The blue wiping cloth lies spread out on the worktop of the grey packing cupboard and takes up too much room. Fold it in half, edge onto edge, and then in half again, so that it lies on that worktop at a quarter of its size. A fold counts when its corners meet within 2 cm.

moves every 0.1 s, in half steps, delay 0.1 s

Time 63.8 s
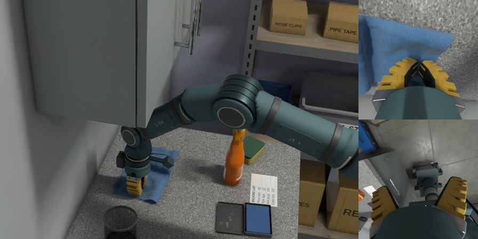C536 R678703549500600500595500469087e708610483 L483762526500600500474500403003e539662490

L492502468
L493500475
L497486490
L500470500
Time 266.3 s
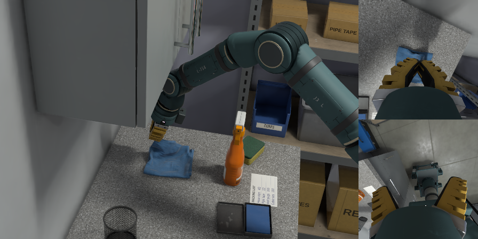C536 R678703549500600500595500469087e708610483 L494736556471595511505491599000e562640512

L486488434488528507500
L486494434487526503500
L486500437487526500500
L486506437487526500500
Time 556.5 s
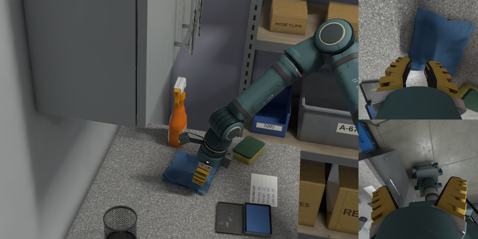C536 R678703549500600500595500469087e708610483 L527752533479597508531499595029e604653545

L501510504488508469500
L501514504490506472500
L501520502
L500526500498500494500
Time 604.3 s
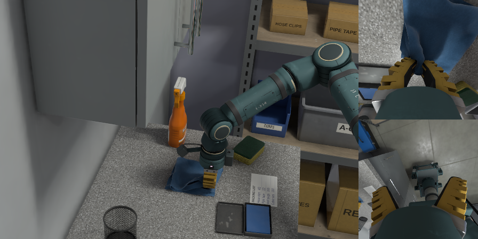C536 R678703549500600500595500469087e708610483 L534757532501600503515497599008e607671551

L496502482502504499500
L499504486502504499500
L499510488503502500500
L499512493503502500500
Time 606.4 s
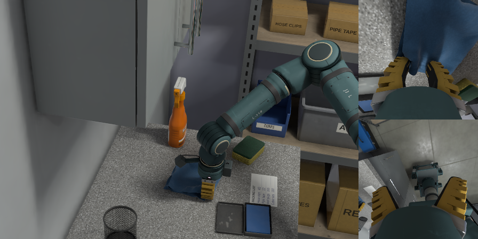C536 R678703549500600500595500469087e708610483 L533760529503599516517484597036e600670549

L501500507
L502502506
L502502506
L501500507
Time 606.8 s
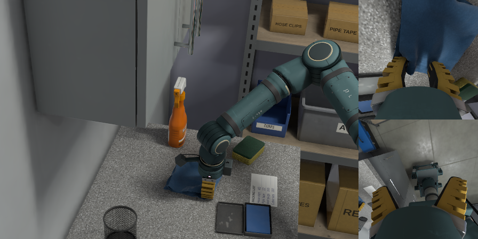C536 R678703549500600500595500469087e708610483 L533760531503598517517483597042e600670549

hold
hold
hold
L501502502499500498490
L501502502497500500482
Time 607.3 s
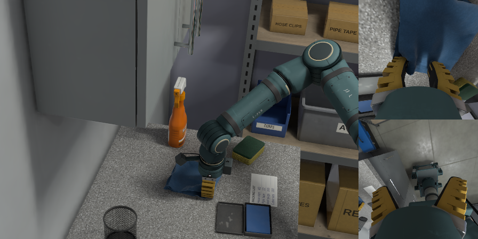C536 R678703549500600500595500469087e708610483 L534760531503598517517483597042e600669549

L500502497496500501500
L499504493496500501474
L498504491496500501500
L498502491497500500490
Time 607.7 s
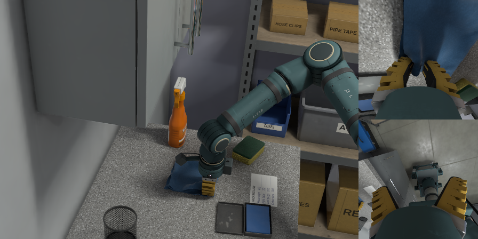C536 R678703549500600500595500469087e708610483 L534760531503599514517485597019e601670549

L498500491497500500491
L498502491497500500496
L498502494
L498502494498500501500
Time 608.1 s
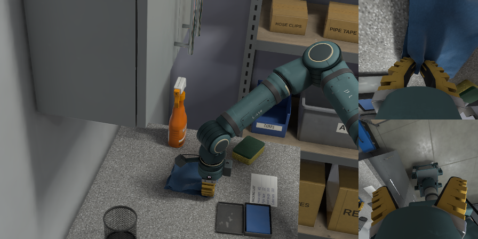C536 R678703549500600500595500469087e708610483 L533761529503599512517488598012e601671549

L499500496498500501500
L499500496
L500500497497500500500
hold
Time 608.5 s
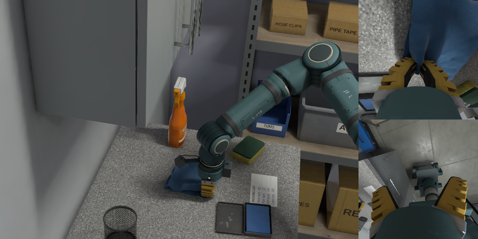C536 R678703549500600500595500469087e708610483 L533761528502599511517489598007e600671549

hold
hold
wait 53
L500498500496500501500
L500492503490500503500
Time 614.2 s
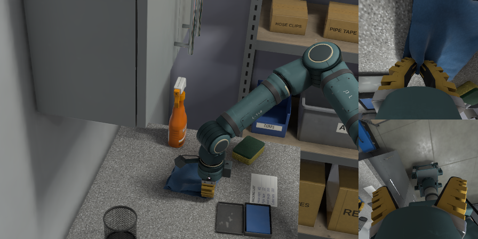C536 R678703549500600500595500469087e708610483 L533761528502599510517490598007e601671550

L501488504485500504500
L501486504485500504500
L501488504484500502500
L500490503486500501500
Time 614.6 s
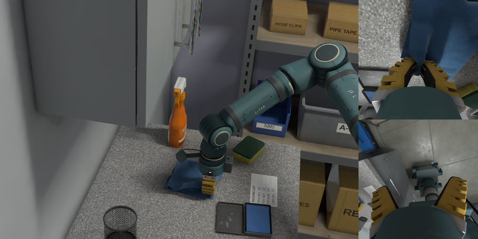C536 R678703549500600500595500469087e708610483 L533758528500600500517500598007e605672551

L501494502488500501500
Le514512504
hold
hold
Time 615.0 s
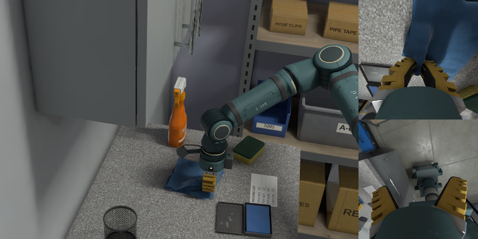C536 R678703549500600500595500469087e708610483 L533757529499600494517506598007e608674552

L500500500500500500509
hold
L499500498
hold
L499500498500500500508
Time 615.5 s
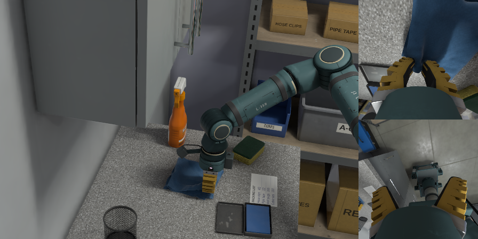C536 R678703549500600500595500469087e708610483 L533757529499600494517506598018e608674552

hold
L499500498500500500503
L499498498
L500496500
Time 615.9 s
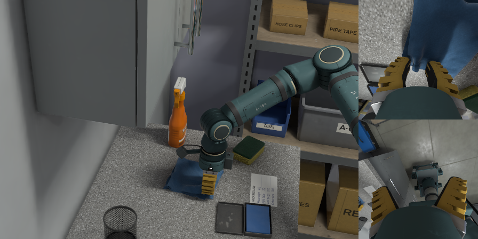C536 R678703549500600500595500469087e708610483 L533757528499600494517506598033e608674552

L500490500
L499484498
L496480495503502500500
L494478492507504499500
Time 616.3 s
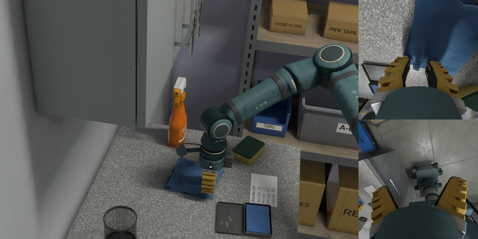C536 R678703549500600500595500469087e708610483 L533755528499600494517506598033e608673551

L491482489510504497500
L490488487513504497500
L490494490
L493498495
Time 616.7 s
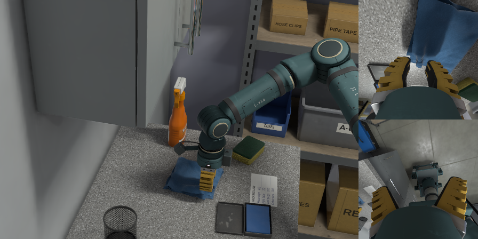C536 R678703549500600500595500469087e708610483 L531752526500600500520500598033e604668550

L499500498
hold
hold
hold
L504502505500502500492
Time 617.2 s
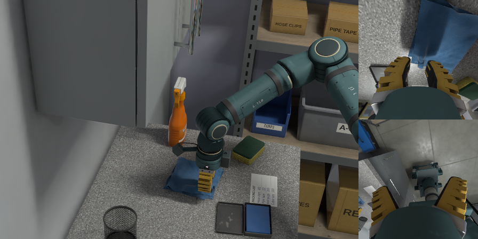C536 R678703549500600500595500469087e708610483 L530751525500600502521498598033e603667549

L508506507500504500500
L512510508500506500500
L511516507500506500500
L507522505500506500500e507518505
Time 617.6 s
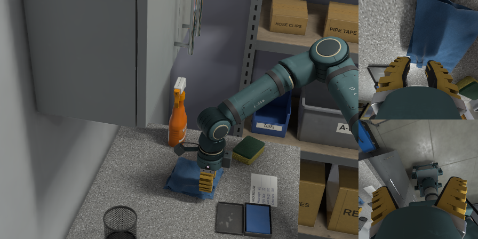C536 R678703549500600500595500469087e708610483 L532753526500600502523498597030e604667550

L503526500
L501528502
L500524500500500500492
L500516500
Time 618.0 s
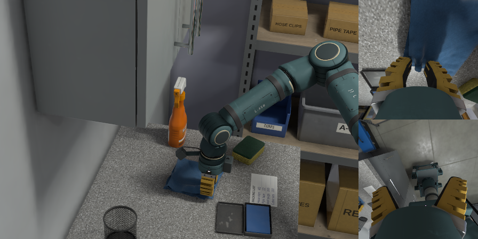C536 R678703549500600500595500469087e708610483 L533758527500600502525498597028e604671550

L500508500
hold
L500502500500500500497
L500500500500500500490
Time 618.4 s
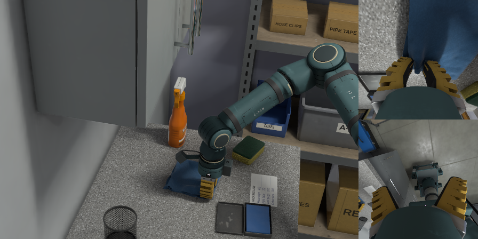C536 R678703549500600500595500469087e708610483 L533760527500600502526498597022e604672550

L500500500
hold
hold
L500500500500500500493
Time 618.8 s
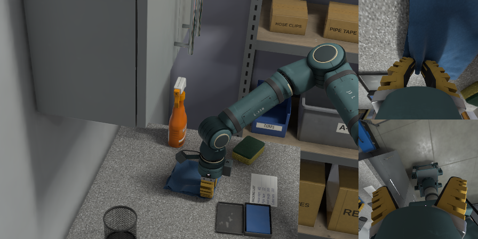C536 R678703549500600500595500469087e708610483 L533760527500600502526498597015e604672550

hold
hold
hold
L500500500500500500497
